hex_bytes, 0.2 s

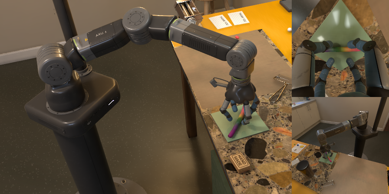R 199 919 956, -1 100 0, 97 1 26, 52, tips 0 -35 146, 34 0 146, 0 34 146, -34 0 146. Camera 1720, -9 64 77, 99 14 0

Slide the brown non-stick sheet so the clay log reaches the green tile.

7FB80262A8008008009268007CA8008398008008008368007C1800800
